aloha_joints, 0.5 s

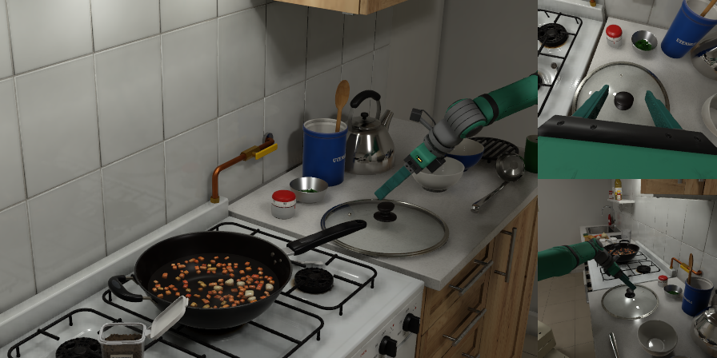R joints 33 100 -95 143 -126 63 -107, 467 297 115, 41 47 -78, 75 -66 0, 85. Camera -1392 945 983, 90 -17 -40, -17 -98 2
[0.582, 1.744, -1.663, 2.496, -2.193, 1.098, -1.865, 0.66]

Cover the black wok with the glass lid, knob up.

[0.557, 1.658, -1.756, 2.486, -2.319, 1.124, -1.850, 0.66]
